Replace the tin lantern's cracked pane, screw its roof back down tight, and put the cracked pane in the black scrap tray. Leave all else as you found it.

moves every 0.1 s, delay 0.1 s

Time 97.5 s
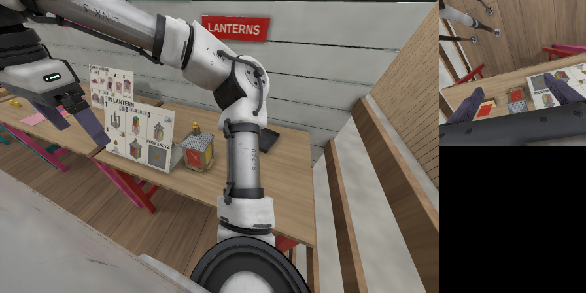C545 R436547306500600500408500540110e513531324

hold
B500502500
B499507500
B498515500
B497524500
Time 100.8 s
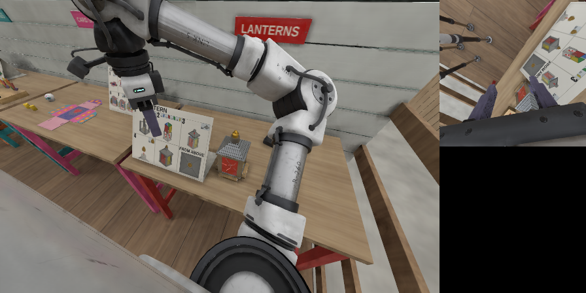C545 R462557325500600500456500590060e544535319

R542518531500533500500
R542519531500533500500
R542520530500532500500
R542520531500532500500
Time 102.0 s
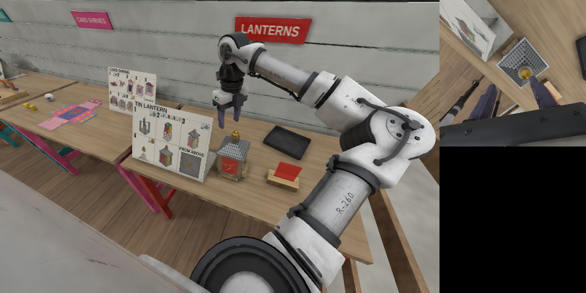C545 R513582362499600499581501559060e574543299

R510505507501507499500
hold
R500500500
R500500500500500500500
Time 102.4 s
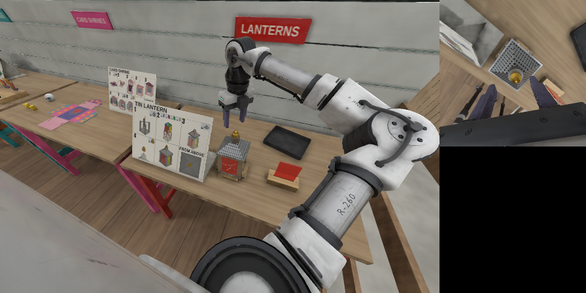C545 R517584364500600500586500551060e575544298

hold
R501505499
R503514498
R505523497
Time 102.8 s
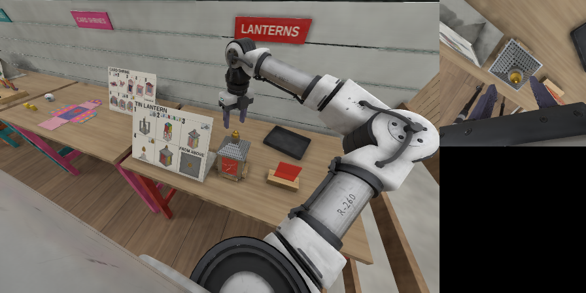C545 R517585364500600500586500550060e576544298

R506527497
R505525498
R503520499
R501514500
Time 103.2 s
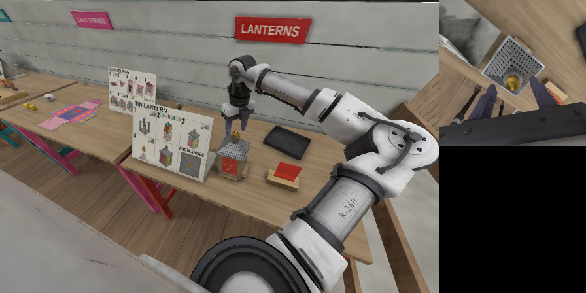C545 R519595363500600500586500551060e579548297

hold
hold
hold
R500500500500500500460
R500500500500500500460
R500500500500500500460
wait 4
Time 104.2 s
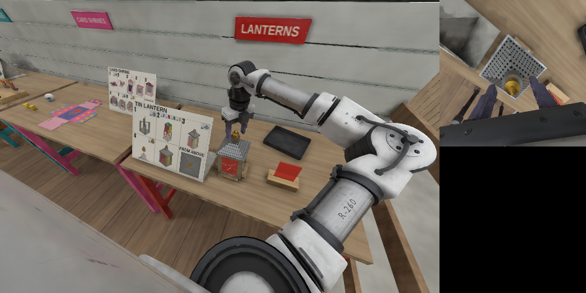C545 R519597363500600500586500551060e579550297

hold
R500500500500500500460
R500500500500500500460
hold
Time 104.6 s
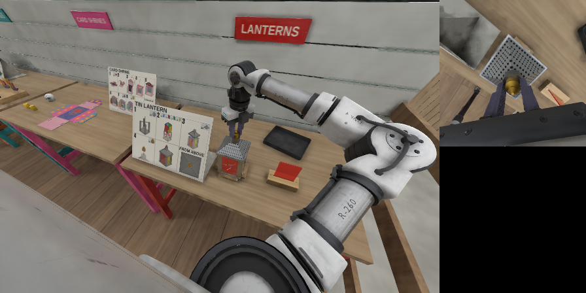C545 R519597363500600500586500551026e579550297

hold
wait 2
R500500500500478500500
R500500500500456500500
R500500500500443500500e502519506
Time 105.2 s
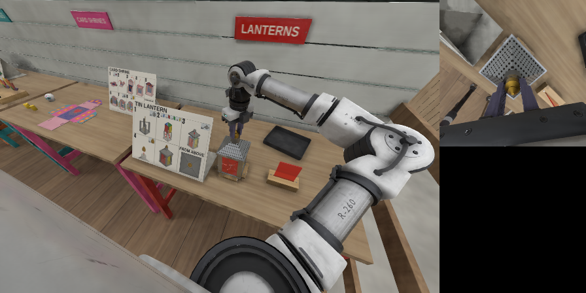C545 R519597363500600500575500566026e579551297

R500500500500442500500
R500500500500442500500e500500500
R500500500500442500500
R500500500501442500500e500500500
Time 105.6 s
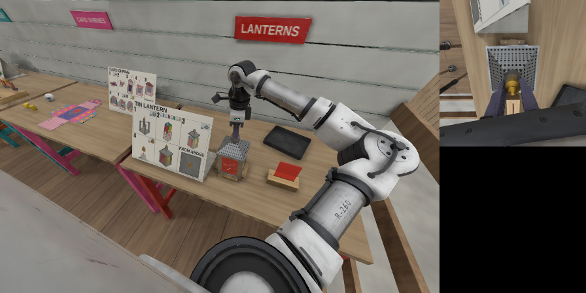C545 R519597363500600500506500600026e580556299

R500500500501442500500e500498499
R500500500501442500500
R500500500501442500500e501503500
R500500500501442500500e500498499
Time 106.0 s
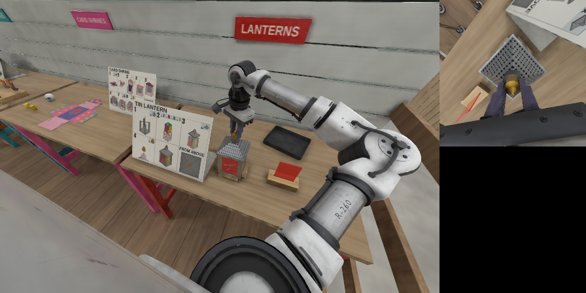C545 R519597363500600500432500573026e580555299

R500500500501443500500
R500500500501443500500
R500500500500442500500e500500500
R500500499500442500500e500495498
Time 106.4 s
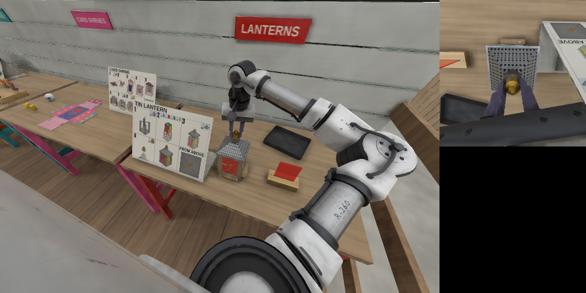C545 R519597363500600500401500513026e580556299

R500500499500446500511
R501500500500464500500
R501500500
hold
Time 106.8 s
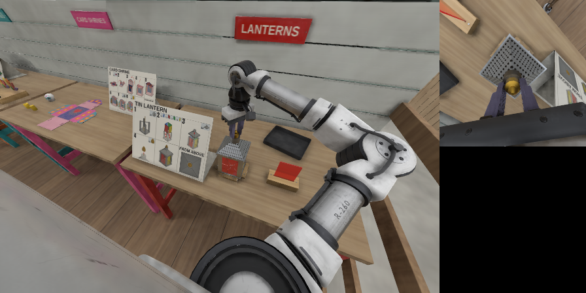C545 R519597363500600500417500444031e580557299

hold
R500500500500500500500
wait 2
R500500500500523500500
R500500500500547500500
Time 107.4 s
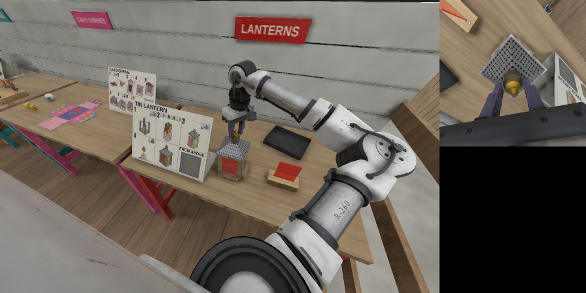C545 R519597363500600500417500444037e580557299

R500500500500560500500
R500500500500560500500
R500500500500560500500
R500500500500560501500
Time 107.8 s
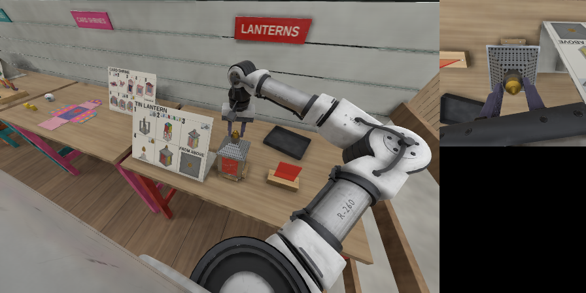C545 R519597363500600500403500522037e579552297

R500500500500560501500
R500500500500560501500e498492498
R500499500500561500500
R500500500500561500500e500500500
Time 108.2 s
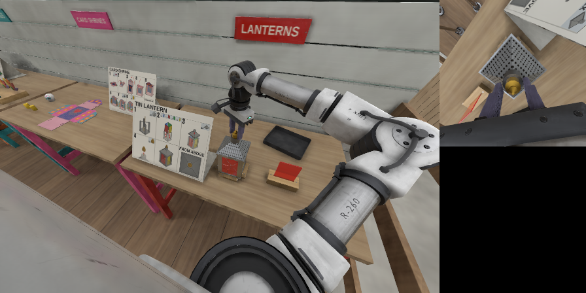C545 R519597363500600500451500587037e579546296

R500500500500560500500e500502501
R500500500500560501500e500502501
R500500501500560501500e500500500
R500500500500561501500e499497499
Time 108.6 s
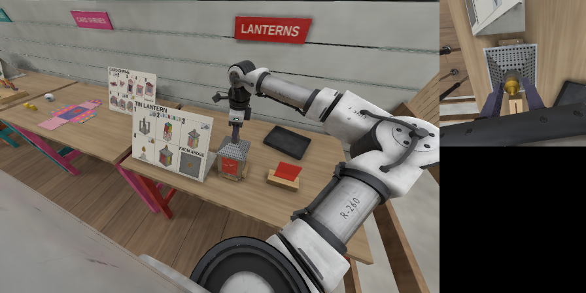C545 R519597363500600500532500595037e578546296

R500500500500560500500e500500500
R500500500500560500500e500499500
R499500500500560500500e500499500
R500501500500561501500e500501500
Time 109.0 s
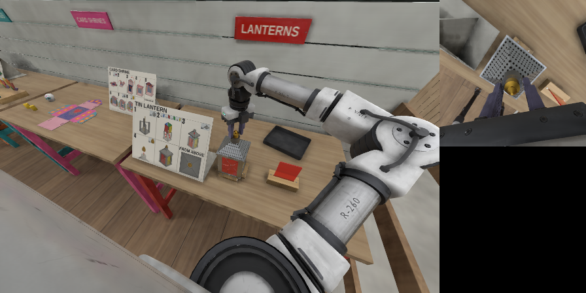C545 R519597363500600500592500540037e578545296

R500500500500561501500
R500500500500560500500e501502500
R500499500499560500500e500500501
R500500500499560501500e501504502
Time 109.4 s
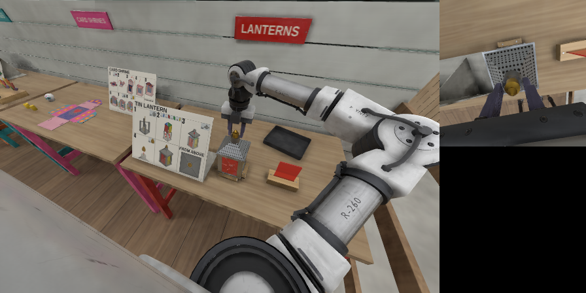C545 R519597363500600500591500458037e578544295

R501500500500561500500e500500500
R500500499500560500500e500499499
R500500500500560500500e500501500
R500500500500560500500
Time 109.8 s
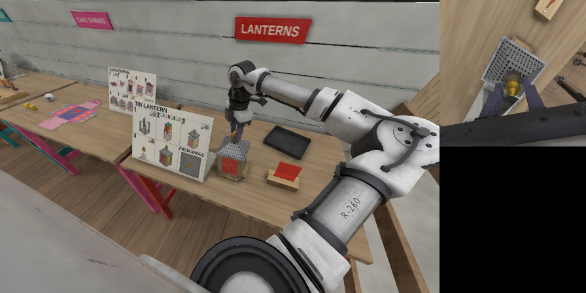C545 R519597363500600500530500405037e578545295

R500500500500561500500
R500500500500557501500e495483495
R500500500500537501500
R500500500500515501500
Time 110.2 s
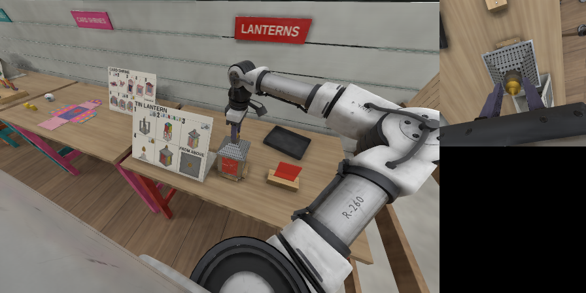C545 R519597363500600500452500412037e577541294

R500500500500503500500
R500500500500500500463
hold
hold
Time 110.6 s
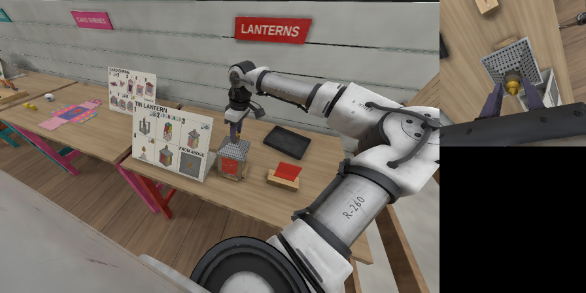C545 R519597363500600500447500415037e577540294

hold
hold
hold
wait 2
R500500501500477500500
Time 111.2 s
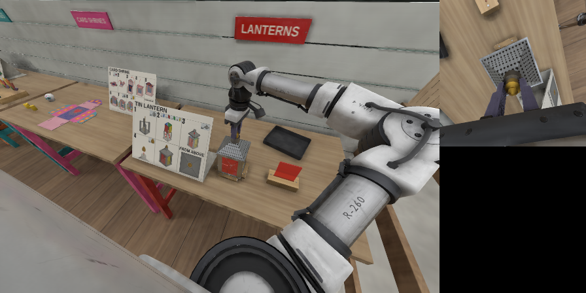C545 R519597363500600500448500415025e577540294

R500500500500454499500
R500500500500441499500
R500500500500439499500e505521507
R500500500500439499500
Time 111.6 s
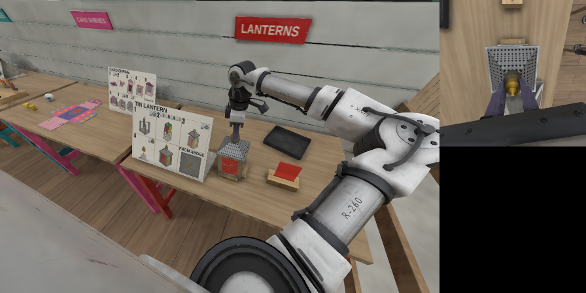C546 R519597363500600500495500400025e578544295

R500500500500440500500
R500500500500440500500
R500500500500439500500
R500500500500439500500
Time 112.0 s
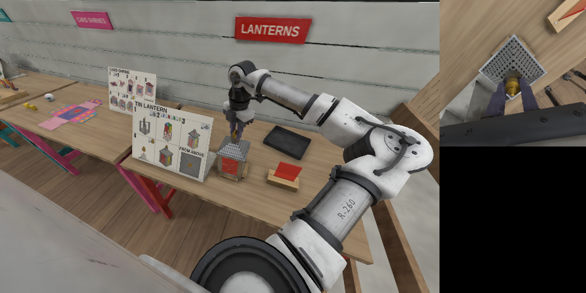C545 R519597363500600500571500429025e579552298

R500500500500440500500e501505501
R500500499501440500500
R500500499501440500500e501501499
R500500500501439500500e500495498
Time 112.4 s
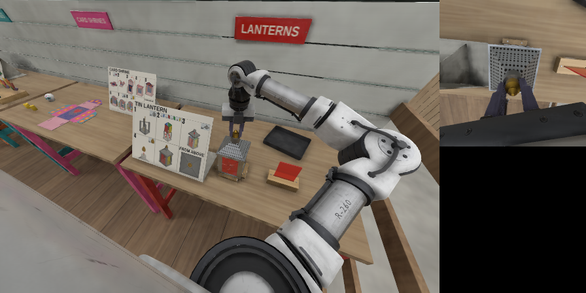C545 R519597363500600500600500505025e580555299

R501500500500439499500
R501500500501440499500e500503501
R501500500501440500500e500499499
R501500500501440500500
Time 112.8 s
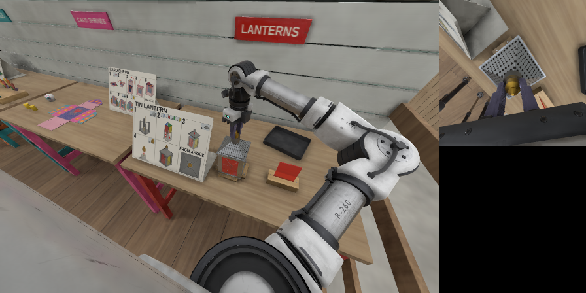C545 R519597363500600500563500578025e580556299

R501500500501439499500e501502500
R500500500501439499500e500497499
R500500500501440499500
R501500500501440500500e500501500
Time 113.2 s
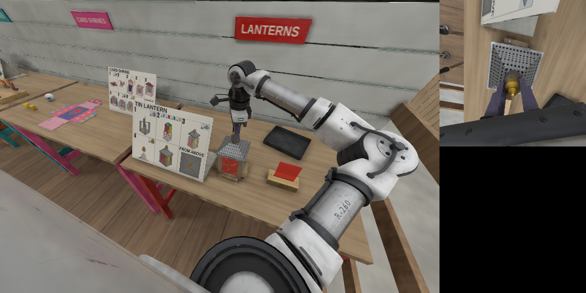C546 R519597363500600500484500599025e580555299

R501500500501440500500e501499498
R501500500501440500500
R500500501501439500500e500498499
R500500501500439500500e500495498
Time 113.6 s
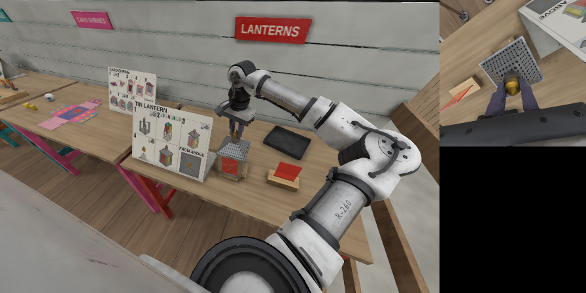C545 R519597363500600500416500555025e580555299

R500500501501440500500
R500500500501440500500
R500500500500443500512
R500500500500463500500
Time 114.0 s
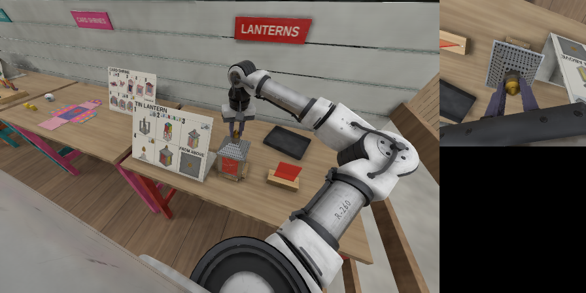C545 R519597363500600500403500474025e580557299

R500500500500484500500
hold
hold
hold
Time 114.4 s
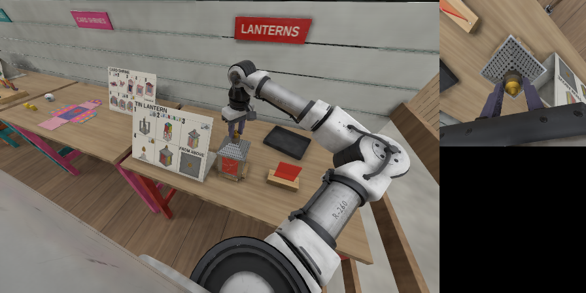C545 R519597363500600500418500443037e580559300

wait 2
R500500500500524500500
R500500500500547500500
R500500500500559500500
R500500500500560500500
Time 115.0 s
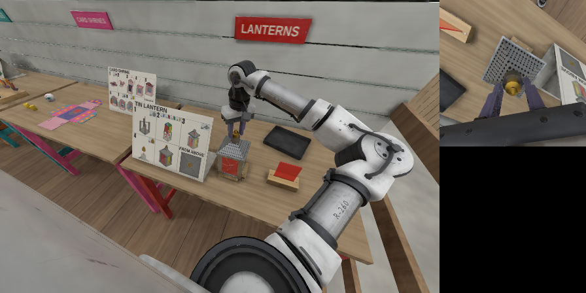C545 R519597363500600500404500471037e580557299

R500500500500561500500
R500499500500561500500
R500499500500560501500
R500499501501560501500
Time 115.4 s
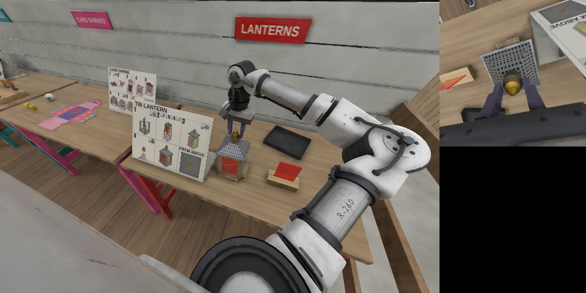C545 R519597363501600500414501552037e579551297

R501500500500560500500
R500500500500560500500e498493498
R500500500500560500500
R500500500500560501500e501503501
